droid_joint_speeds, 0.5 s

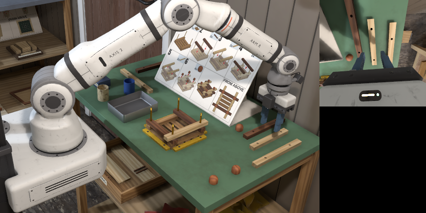R joints 25 51 72 0 58 -26, 663 -281 70, -1 0 -100, 1 -100 0, 45. Torso joints 492. Base. Camera -320 -975 828, 52 68 -53, 81 -59 3

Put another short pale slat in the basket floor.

[0.00, 0.05, -0.05, 0.00, 0.00, 0.00, 0.59, 0.000, 0.000, 0.000, 0.000]
